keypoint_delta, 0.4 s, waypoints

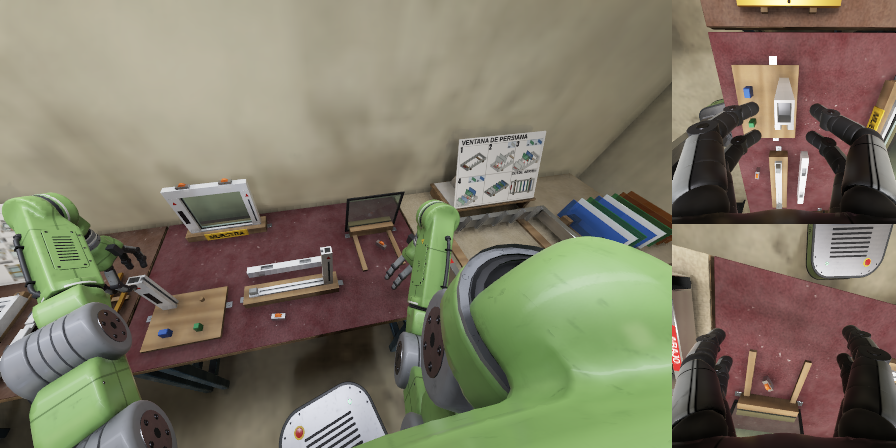R 239 638 361, 0 100 0, -90 0 -43, 126, tips 18 -74 147, 18 74 147, -18 74 147, -18 -74 147. L -581 573 310, 1 100 0, -17 0 99, 56, tips 19 36 146, 18 -36 147, -18 -35 147, -18 36 147. Base. Camera 800, 0 75 66, 100 0 0

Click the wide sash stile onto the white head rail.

R500500500 L501515501501500488500499508t500495500i500505500m500505500r500495500 B500500500
